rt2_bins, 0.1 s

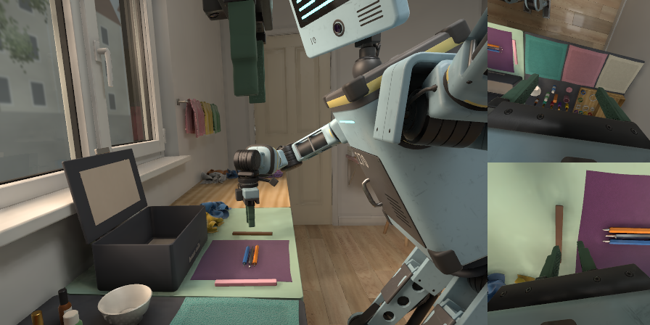R 445 -148 57, 0 0 -100, -27 96 0, 32. L 361 474 424, 0 0 -100, 0 100 0, 110. Base. Camera 332 792 389, 13 -98 -14, -99 -13 -5

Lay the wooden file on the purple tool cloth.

0 128 125 125 126 128 116 180 128 128 128 128 128 128 0 128 128 128
